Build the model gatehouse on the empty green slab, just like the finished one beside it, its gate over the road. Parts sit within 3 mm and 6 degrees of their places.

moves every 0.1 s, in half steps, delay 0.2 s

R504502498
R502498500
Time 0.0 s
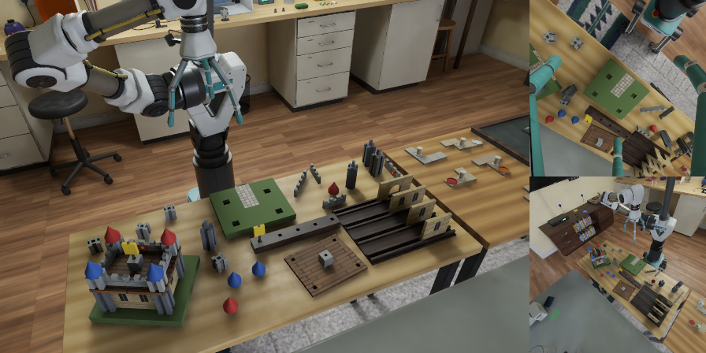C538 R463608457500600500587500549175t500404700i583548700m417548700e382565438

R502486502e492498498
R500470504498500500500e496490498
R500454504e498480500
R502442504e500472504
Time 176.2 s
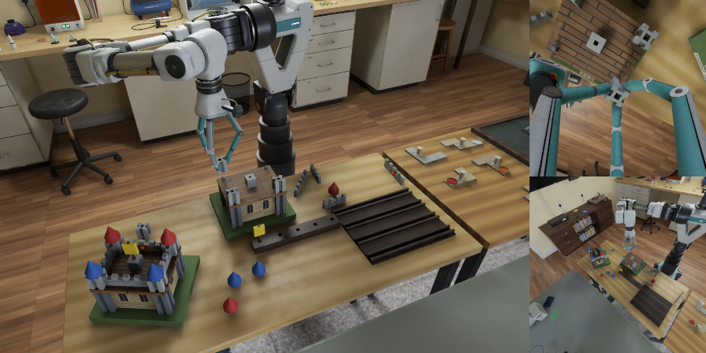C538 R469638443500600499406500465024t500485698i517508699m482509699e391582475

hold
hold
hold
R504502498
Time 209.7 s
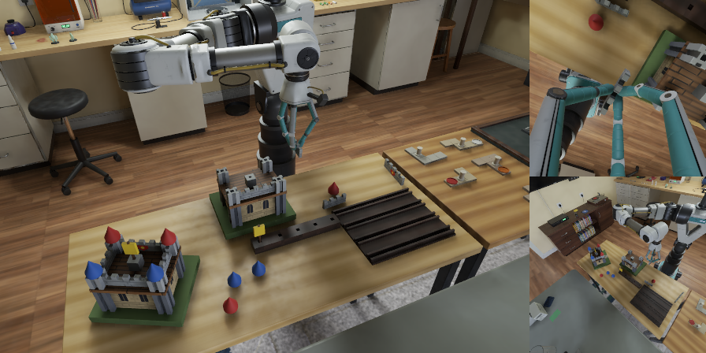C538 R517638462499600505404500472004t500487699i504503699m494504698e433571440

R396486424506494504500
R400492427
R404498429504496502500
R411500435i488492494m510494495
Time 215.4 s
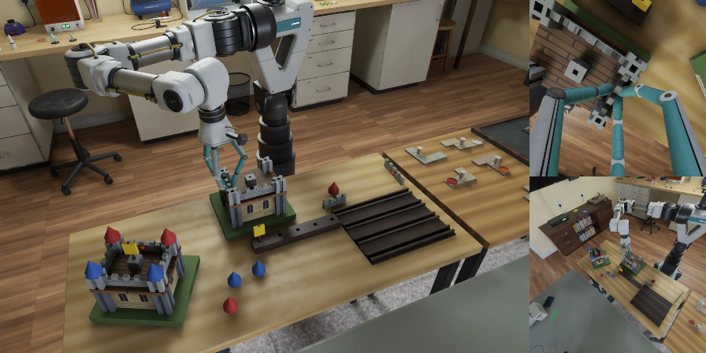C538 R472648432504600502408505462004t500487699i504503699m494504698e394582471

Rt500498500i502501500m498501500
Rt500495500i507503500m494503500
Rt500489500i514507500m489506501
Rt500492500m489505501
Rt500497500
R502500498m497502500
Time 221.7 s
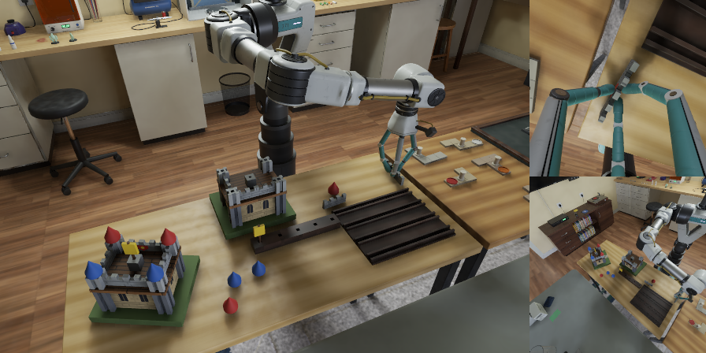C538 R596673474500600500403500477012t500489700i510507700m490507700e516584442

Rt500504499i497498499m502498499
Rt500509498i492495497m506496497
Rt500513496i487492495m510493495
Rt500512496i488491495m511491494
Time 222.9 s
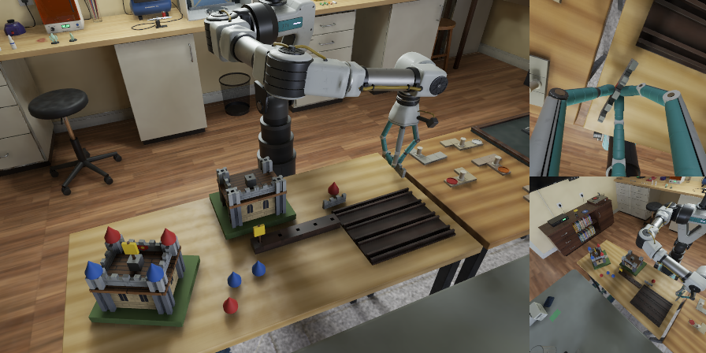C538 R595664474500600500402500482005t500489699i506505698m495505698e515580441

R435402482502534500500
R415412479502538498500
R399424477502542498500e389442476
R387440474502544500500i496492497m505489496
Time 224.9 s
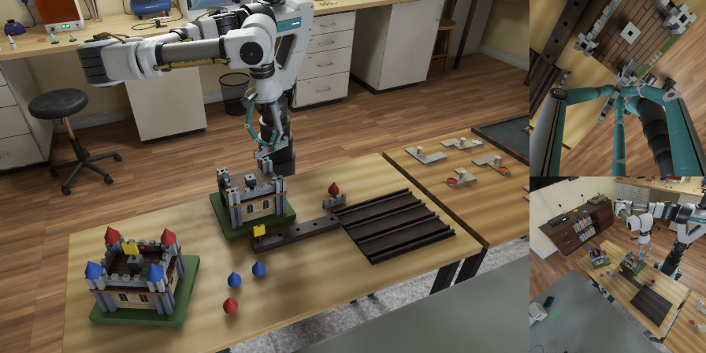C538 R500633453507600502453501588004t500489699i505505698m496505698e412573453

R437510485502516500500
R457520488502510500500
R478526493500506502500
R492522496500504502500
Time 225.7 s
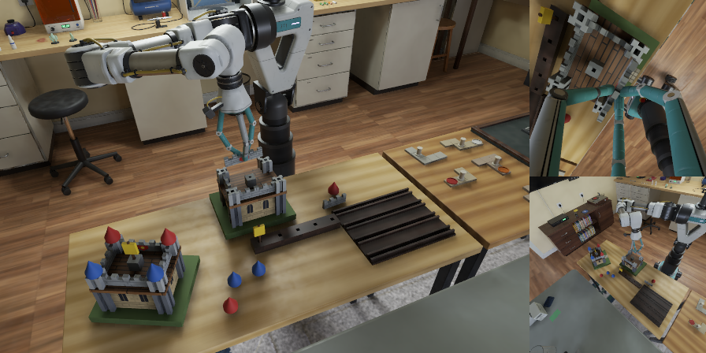C538 R484637450507600503466500594004t500489699i505505698m496505698e396579468

hold
R504504500496500500500
R504508502490500497500
R504512502486500495500
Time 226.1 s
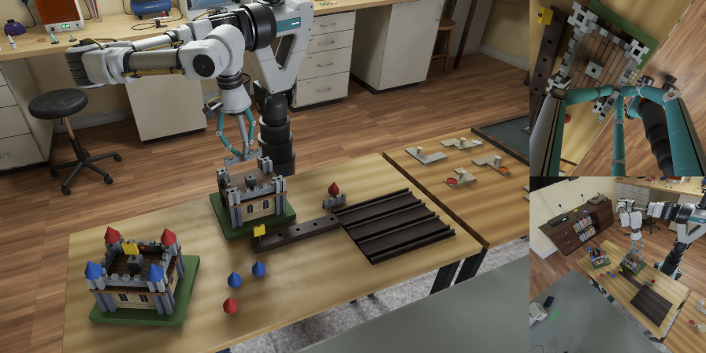C538 R484637450507600502466500594004t500489699i505505698m496505698e396579468

R504510502
R504510500
R504510498
R502510498
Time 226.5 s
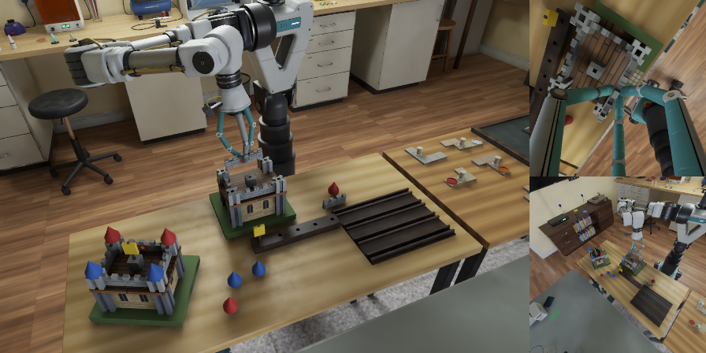C538 R484638450509599496466507594004t500489699i505505698m496505698e394580470

R500508498
R500508498
R500508496
R500508496
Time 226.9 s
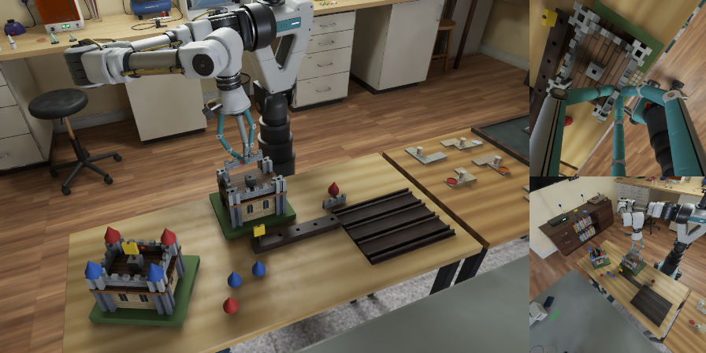C538 R484639450509599496466507594004t500489699i505505698m496505698e394580471

R500508498
R502510498i491493496m510492495
R504510500500500502500
R506512500500500504500
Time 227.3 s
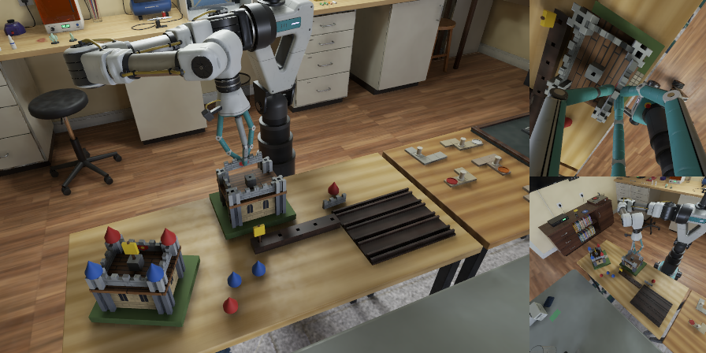C538 R483640449509599496466507594004t500489699i505505698m496505698e394581471

R508512500498500506500
R508514500498500508500
R506514500498500508500
R506516500498500508500
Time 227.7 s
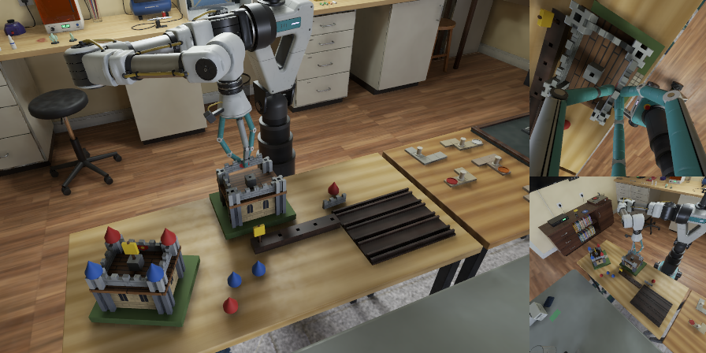C538 R484642450507600495466507594004t500489699i505505698m496505698e395580470

R506516500498500506500
R506516498498500506500
R504514498
R502512498
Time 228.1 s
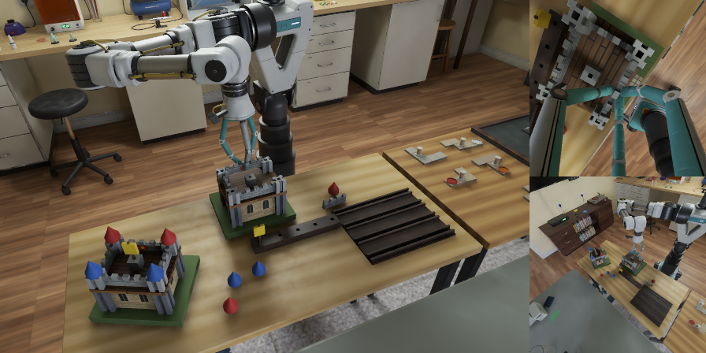C538 R484644450503600494465507594004t500489699i505505698m496505698e397580467

R502512500
R502512498
R504512498
R504510498
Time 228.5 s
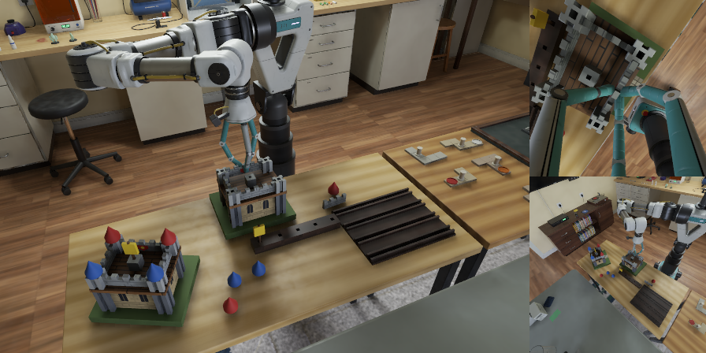C538 R484646450502600493465507594004t500489699i505505698m496505698e398580466

R502510498
hold
R502506500
hold
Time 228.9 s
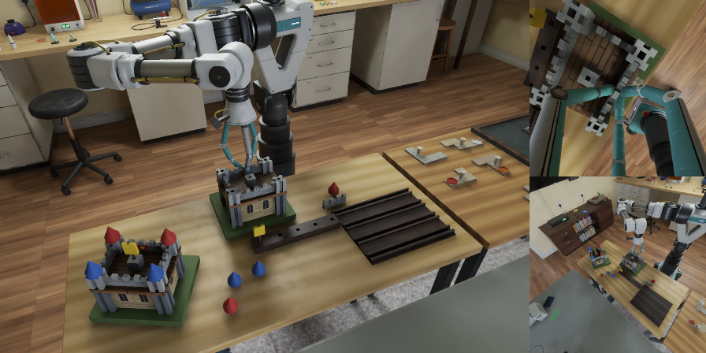C538 R484648449502600493465507594004t500489699i505505698m496505698e398580466

hold
hold
Rt500506498i495496498m505496498
Rt500501500i500500501m500500501
Rt500499500i501500500m499500500
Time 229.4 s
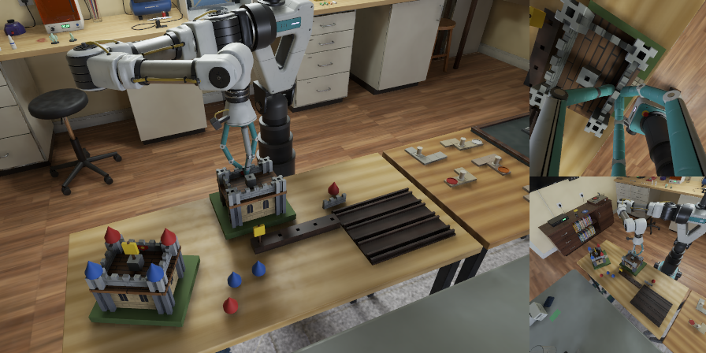C538 R484648450502600493465507594004t500489699i505505698m496505698e397580466

Rt500498500i501501500m499500500
Rt500498499i502501499m498501499
Rt500498500i503501500m497501500
Rt500495500i506502500m492503500
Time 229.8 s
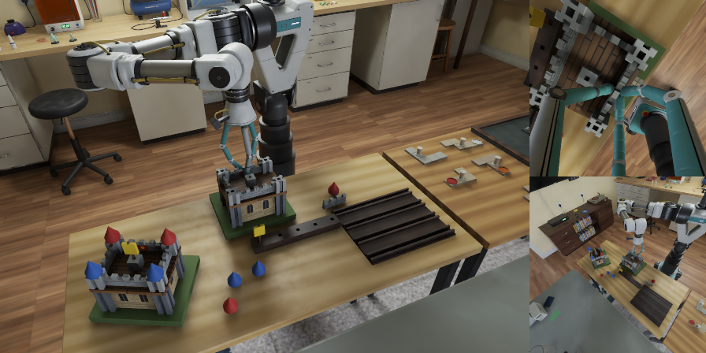C538 R484648450502600493465507594008t500487700i507506698m494506699e397580466

Rt500497500i506502501
Rt500498500i505501501m494501501
Rm497500501
R504494498i502500501
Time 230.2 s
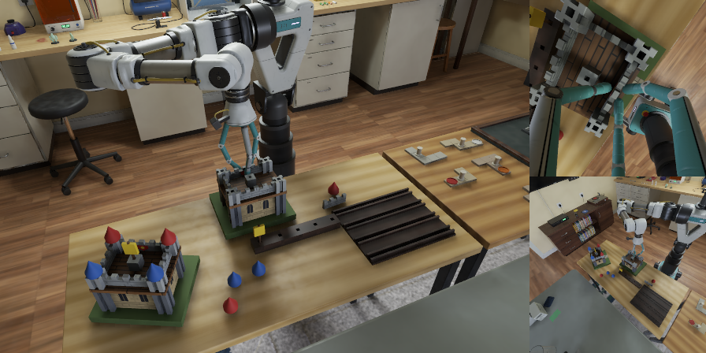C538 R484648450502600493465507594020t500483699i513508698m487509699e397580466

R502480500
R506462500500494500500
R510446501500484502500
R528446496500464502500e507482490
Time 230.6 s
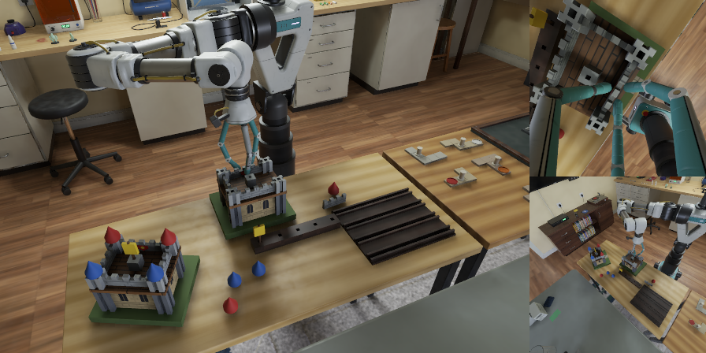C538 R484646450502600493465507594022t500482699i515509700m485509699e397580466

R555460491500442504500e530474468
R575478490502426506500e543468452
R581492488502418506500
R581496488500416506500
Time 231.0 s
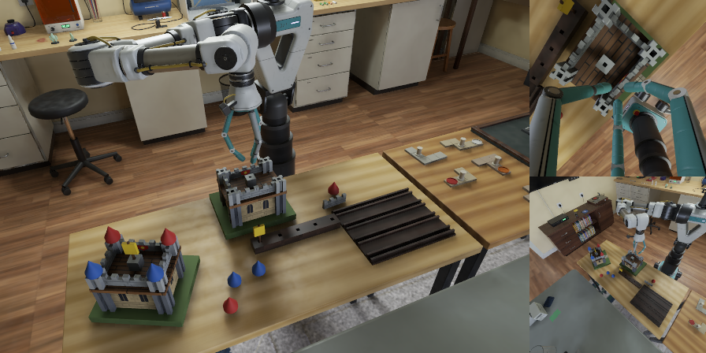C538 R489638449502600494444507583022t500482699i515509700m485509699e401577462

R577500490500416504500
R573502490500414504500
R571504490502414504500
R567504490502414504500
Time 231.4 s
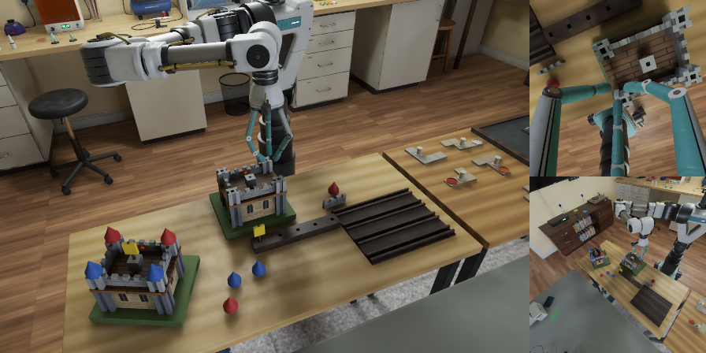C538 R502637448501600495411503546022t500482699i515509700m485509699e414572451

R567504492500414504500e541482476
R565506489500414502500
R565506489500414502500
R565510491502414502500
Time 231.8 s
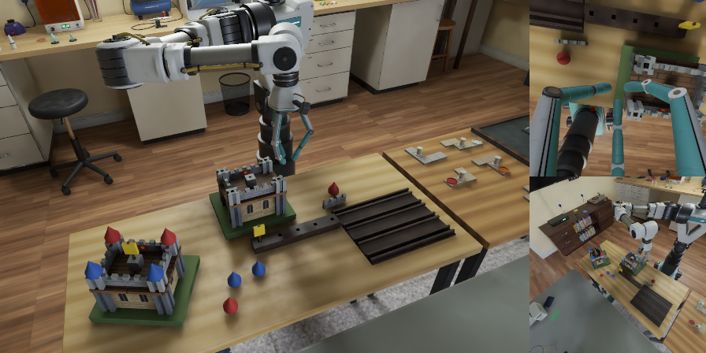C538 R514637446501600496400501496022t500482699i515509700m485509699e426571444

R563514491502414502500
R563516491502414502500
R563520491500414502500e545500484
R563524491500414502500e543498486
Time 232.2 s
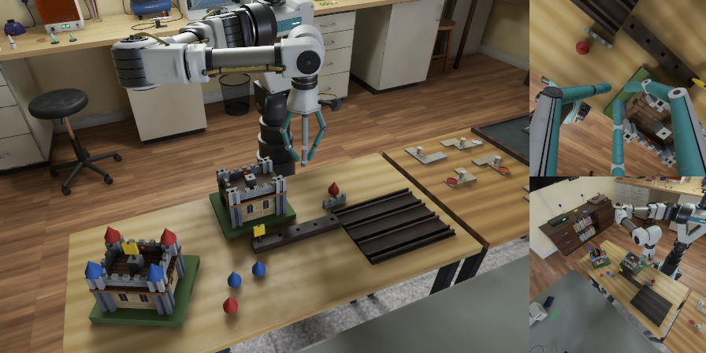C538 R524638445501600497415500447022t500482699i515509700m485509699e436570439

R563528489500414502500
R561534491502414502500
R559542491502414502500
R555550491502414500500
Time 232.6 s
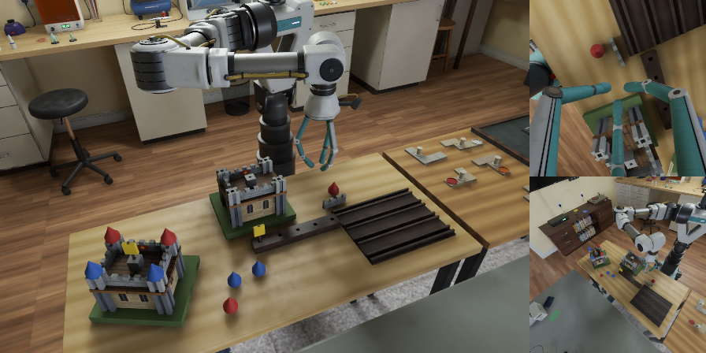C538 R535642443500600498452499412022t500482699i515509700m485509699e447570435

R548560493500414500500
R540568494500418500500
R530574496500422500500e516524495
R522572495502434500500
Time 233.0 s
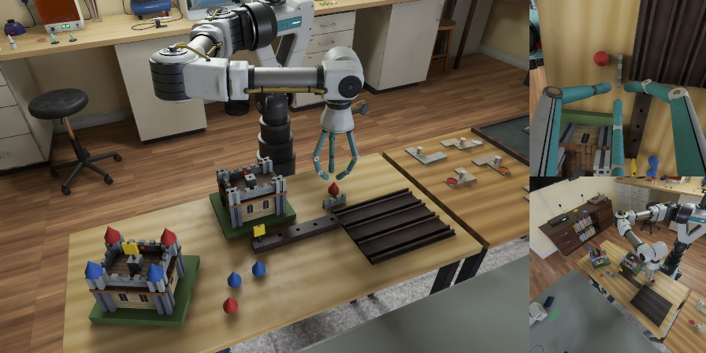C538 R543651442500600499501499400022t500482699i515509700m485509699e456575433

R512564497502450500500
R506548498500468500500
R504530500
hold
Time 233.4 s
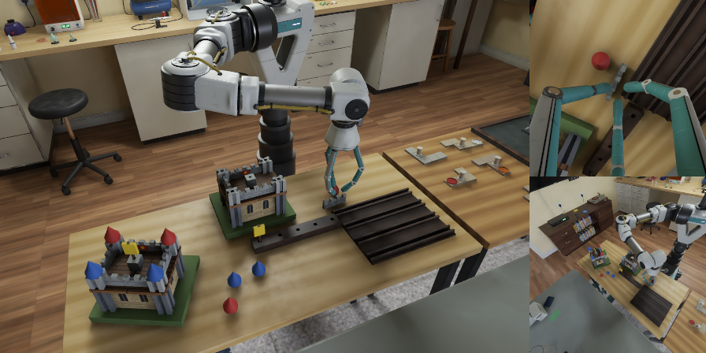C538 R546662442500600500537501407022t500482699i515509700m485509699e460580432

hold
hold
hold
R500514498t500498500i502501500m498501500
R500528498
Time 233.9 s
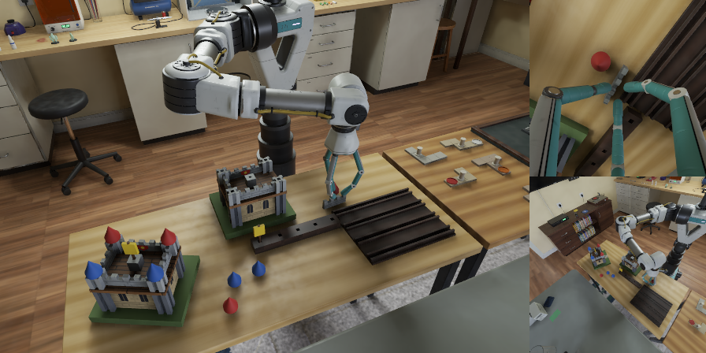C538 R547664442500600500541500409022t500482699i515509700m485509699e461581432

R500538498502502500500t500498500i502501500m498501500
R502542498
R502536498
R502528498
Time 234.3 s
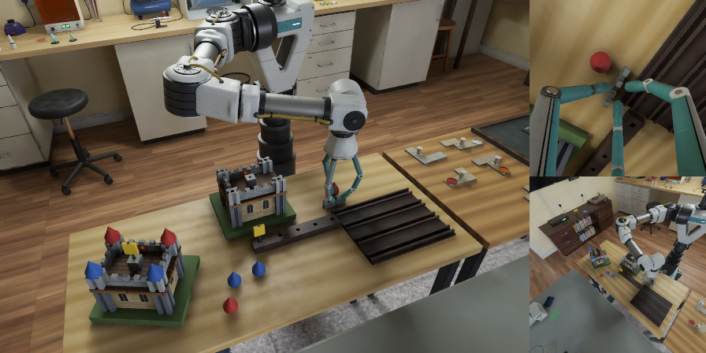C538 R546669442500600500541500409026t500480699i517510700m483510700e461583432

R502518498
hold
hold
hold
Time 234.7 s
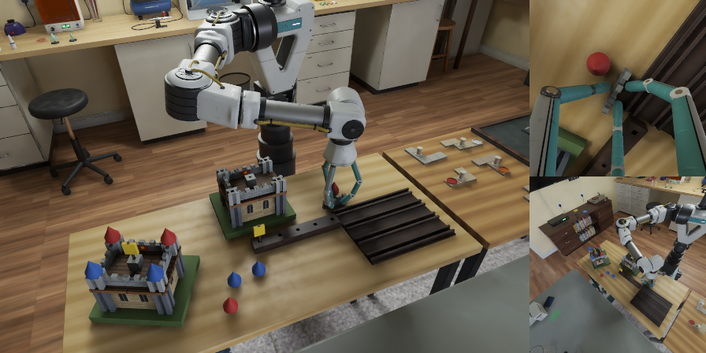C538 R546673442500600501540501409027t500480699i517510700m483510700e461585432

Rt500503500i497499500m503498500
Rt500505500i495497500m504497500
Rm504497500
Rt500505500i495497500m505497500
Rt500505500i495497500m505498500
Rt500505500i495497500m505498500
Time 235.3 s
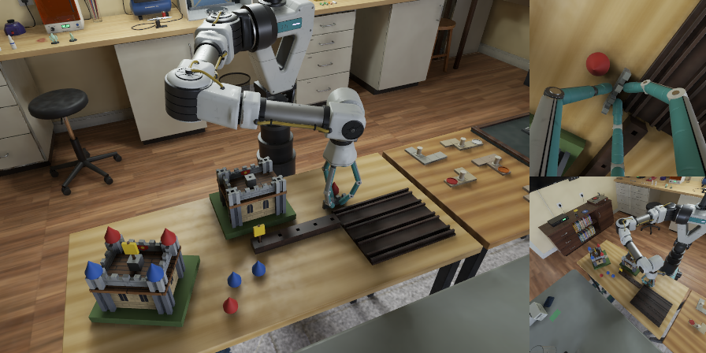C538 R546673442500600501540500409018t500485699i513507700m487507700e461586432

Rt500499500i495497500m505497500
Rt500499500i500500499m505497500
Ri501500499m505496499
R504504500t500502499i499499499m502498499
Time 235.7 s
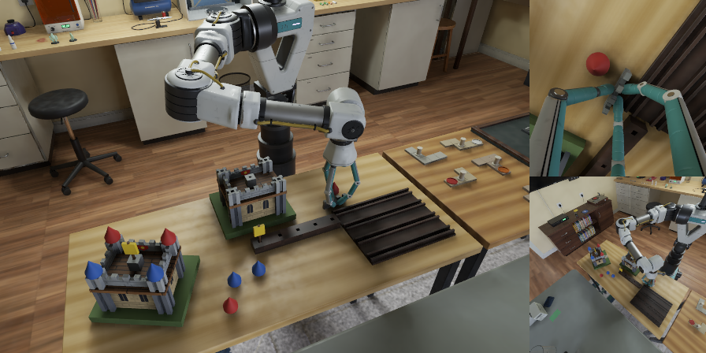C538 R546673442500600501540500409010t500487700i509506700m491506700e461586432

Rt500506498i492495498m505496497
Rt500510497i487492496m510493495
R502500498t500512496i486491495m514491494
R502488498500502502500t500512496i489492495m513491494
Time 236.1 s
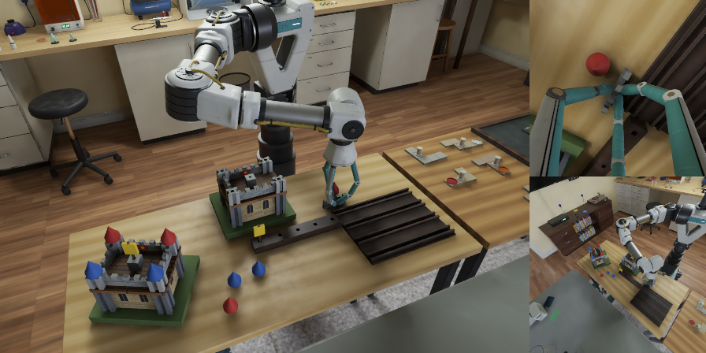C538 R546673442500600501540500409007t500486700i507505699m494504700e461586432

R502474498500506502500i488492494
R502456500500516502500m512492494
R498440500502528500500
R490424499502544502500
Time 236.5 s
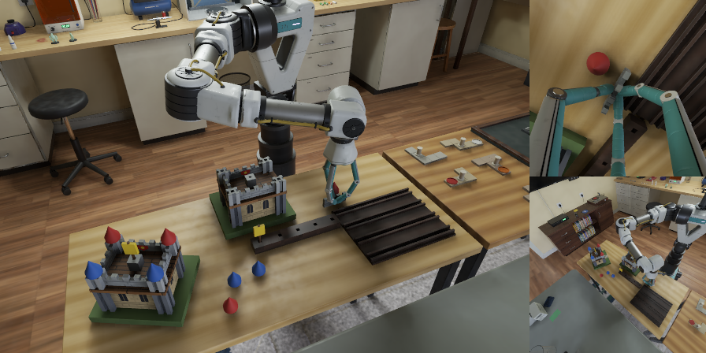C538 R546671442500600500539500408004t500487699i505504699m496504699e461585432

R482412497504558502500e464450508
R470406498504570504500
R460406498506578504500
R446414499506582506500
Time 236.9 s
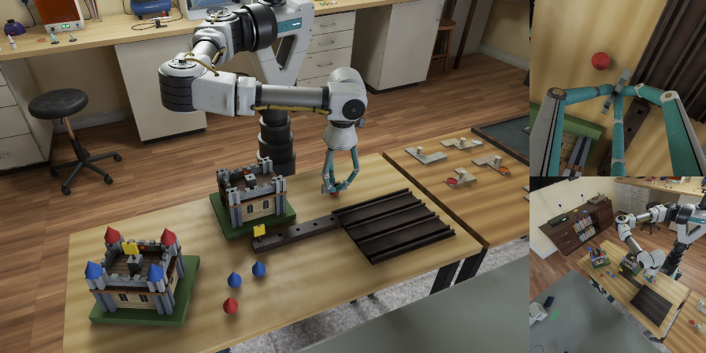C538 R544658442500600502517502402003t500487699i504504699m496504699e458579432

R434426498504584506500
R424438500504586506500
R414448501504586508500
R406460501504584508500e400482539
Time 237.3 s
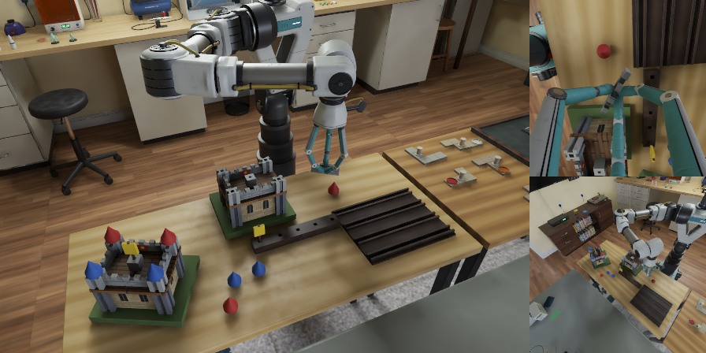C538 R535643442499600505470504405003t500487699i504504699m496504699e450572434

R404470501503580510500e393486544
R406482501504572508500
R412490501504564508500
R424500500502550506500
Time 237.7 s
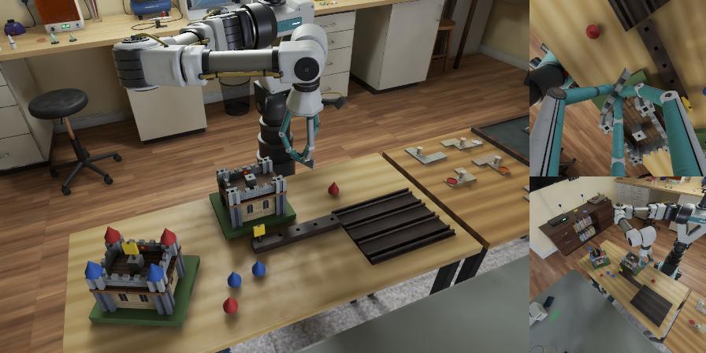C538 R519635442498600507428503431003t500487699i504504699m496504699e435570440

R438506499502540506500
R458518500502526506500
R478526501502518504500
R494522500
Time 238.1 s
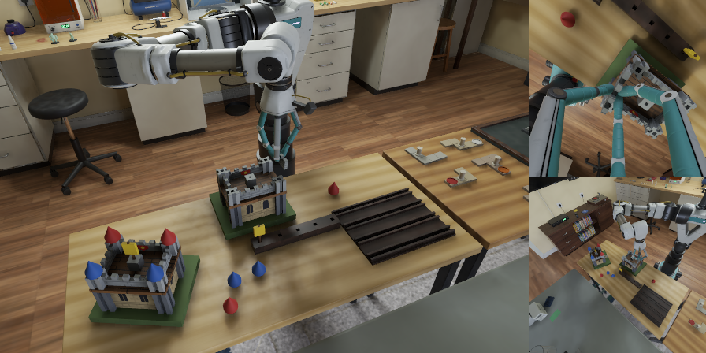C538 R505633443497600510409502458003t500487699i504504699m496504699e422571446

hold
hold
R502504500
hold
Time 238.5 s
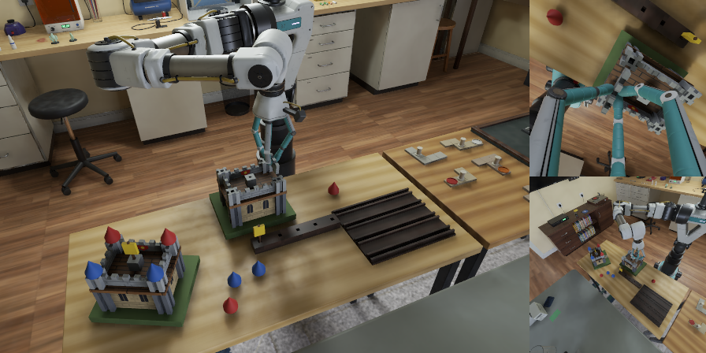C538 R502636443497599510406500466003t500487699i504504699m496504699e419573447

hold
R502504498
R500508498500500496500
R500512498
R500512498
R502510498
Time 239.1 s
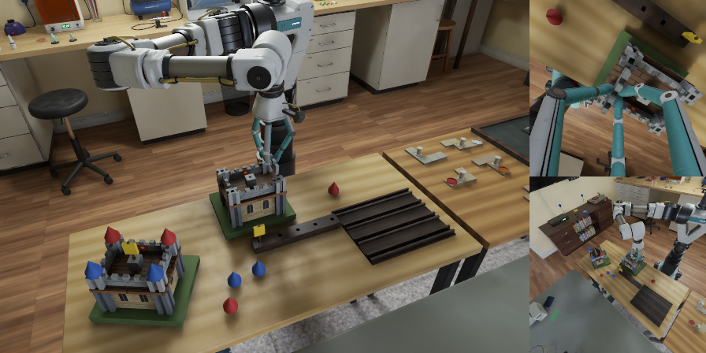C538 R501637443498599511406501466003t500487699i504504699m496504699e419573448

R504510498
R502510498
R502510496
R504508496
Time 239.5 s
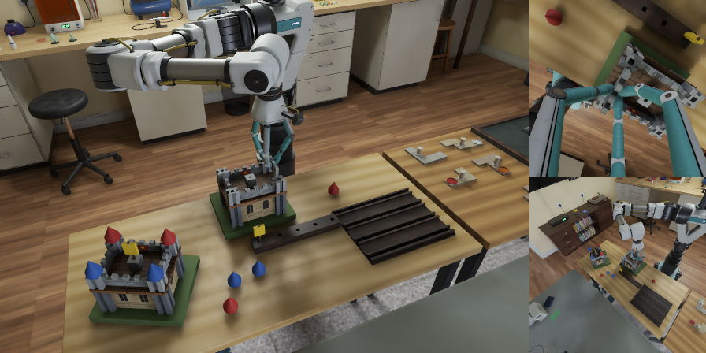C538 R501639443498599511406502466003t500487699i504504699m496504699e417574448

R504508494
R504508496
R504508496
R504510498
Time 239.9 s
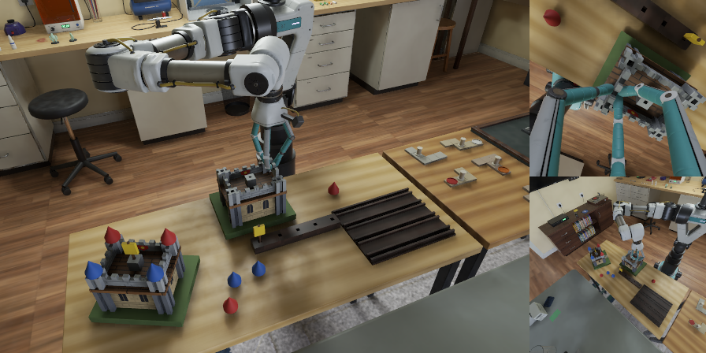C538 R501640442498599511406502466003t500487699i504504699m496504699e418574448

R502512500498500498500
R502512502496500498500
R502512504492500496500
R502512504490500495500
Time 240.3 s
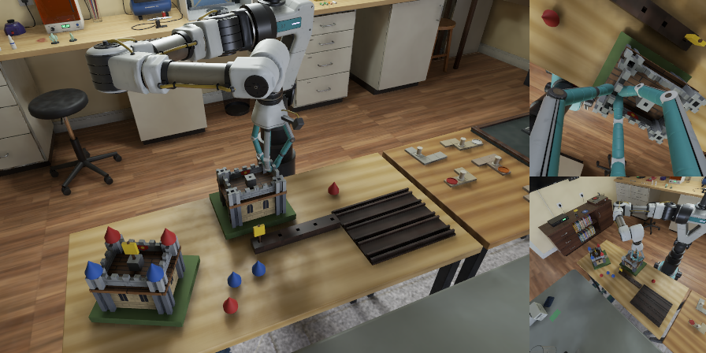C538 R501641442499599510406502466003t500487699i504503699m496504699e417575448

R500514504490500495500
R502516502490500497500
R502516502492500498500
R502516502494500498500
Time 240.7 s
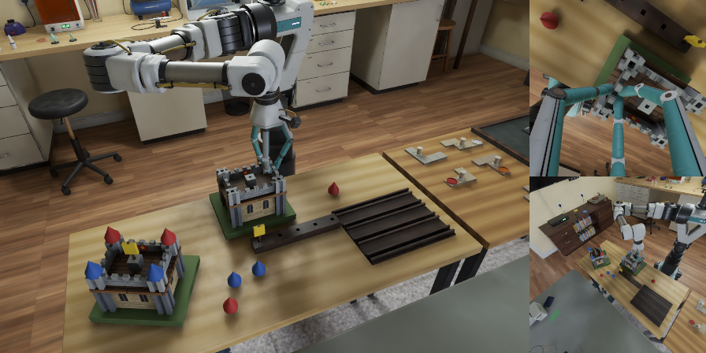C538 R501643443502600505406503466003t500487699i504504699m496504699e415575450

R502514500
R502514500498498500500
R504512498
R504512498
